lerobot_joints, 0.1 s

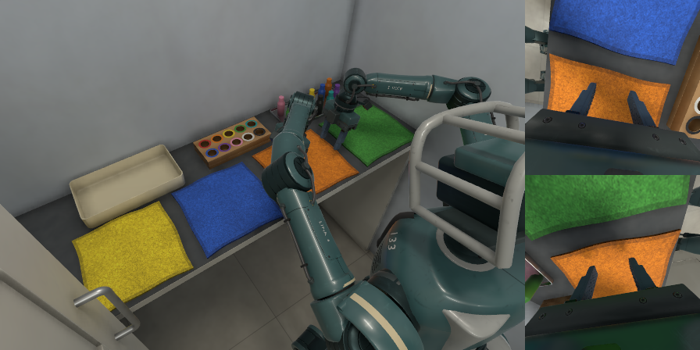R joints 111 46 -106 88 -65 79 -46, 515 -211 53, 3 26 -97, -100 9 0, 57. L joints 113 -12 -121 50 -60 91 137, 532 -21 49, 2 26 -97, 100 -9 0, 57. Torso joints 244. Base. Camera 17 450 781, 53 -40 -75, -62 -79 -2
{"right_j1.pos": 110.6, "right_j2.pos": 46.4, "right_j3.pos": -106.5, "right_j4.pos": 88.0, "right_j5.pos": -65.4, "right_j6.pos": 78.7, "right_j7.pos": -46.3, "right_grip.pos": 52, "left_j1.pos": 113.2, "left_j2.pos": -11.7, "left_j3.pos": -121.0, "left_j4.pos": 50.0, "left_j5.pos": -59.6, "left_j6.pos": 91.4, "left_j7.pos": 137.5, "left_grip.pos": 52, "t1.pos": 243.9, "forward.pos": 0.0, "left.pos": 0.0, "turn_left.pos": 0.0}

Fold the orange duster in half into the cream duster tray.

{"right_j1.pos": 109.1, "right_j2.pos": 46.2, "right_j3.pos": -106.8, "right_j4.pos": 88.7, "right_j5.pos": -66.4, "right_j6.pos": 76.9, "right_j7.pos": -45.7, "right_grip.pos": 52, "left_j1.pos": 112.4, "left_j2.pos": -10.9, "left_j3.pos": -121.6, "left_j4.pos": 51.4, "left_j5.pos": -60.2, "left_j6.pos": 90.0, "left_j7.pos": 138.0, "left_grip.pos": 52, "t1.pos": 243.9, "forward.pos": -0.1, "left.pos": 0.2, "turn_left.pos": 0.0}
